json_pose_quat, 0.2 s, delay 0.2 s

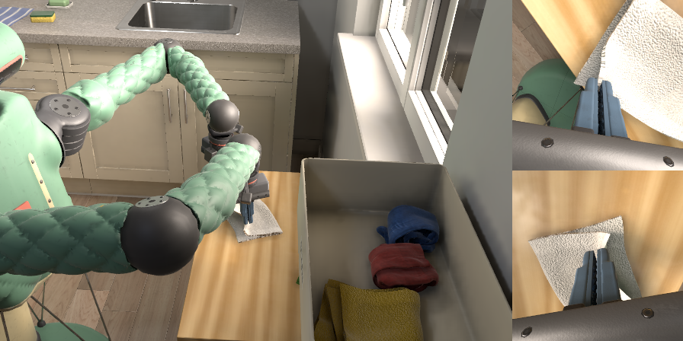R 583 269 57, 6 4 -100, -83 -55 -7, 2. L 449 413 56, -6 -1 -100, 87 -48 -5, 3. Camera 897 -750 933, -23 79 -56, 96 29 3
{"right": {"position": [0.583, 0.269, 0.057], "rotation": [0.030, -0.881, 0.471, -0.016], "gripper": 0.002}, "left": {"position": [0.449, 0.413, 0.056], "rotation": [0.012, -0.860, -0.509, 0.030], "gripper": 0.003}}

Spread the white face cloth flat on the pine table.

{"right": {"position": [0.572, 0.263, 0.029], "rotation": [0.029, -0.882, 0.471, -0.015], "gripper": 0.003}, "left": {"position": [0.439, 0.407, 0.029], "rotation": [0.011, -0.861, -0.508, 0.031], "gripper": 0.005}}
